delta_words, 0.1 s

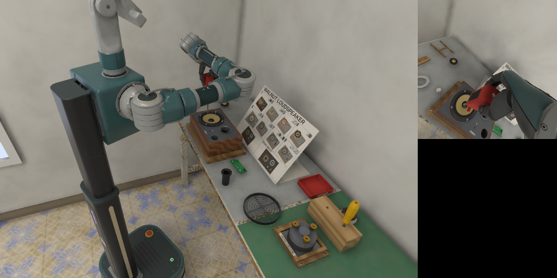R 18 582 1191, 0 100 0, 86 0 50, 36, tips 15 19 124, 24 70 125, 6 70 125, -10 42 56, -22 42 51. Base. Camera 898, 2 62 79, 100 -3 0

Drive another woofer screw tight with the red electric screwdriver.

R left 28 up 1 away 12 ccw 1 close 15t502531491i498485496m499484494r500500500l501499501 B500500500
